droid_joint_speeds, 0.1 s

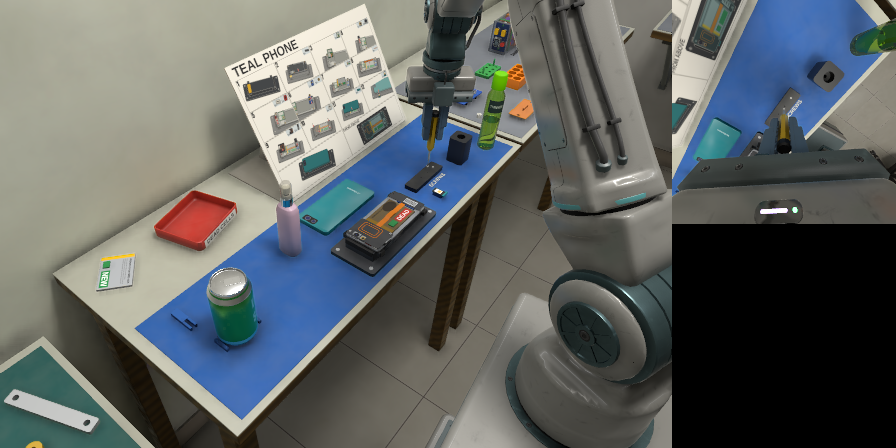R joints 26 34 -26 99 18 52 -5, 430 -368 839, 0 1 -100, -82 -58 -1, 14. Torso joints 404. Base. Camera 120 431 1359, 41 -62 -67, -84 -55 0

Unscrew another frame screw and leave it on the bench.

[-0.01, 0.03, -0.03, -0.01, 0.03, 0.00, 0.14, 1.00, 0.000, 0.000, 0.000, 0.00]
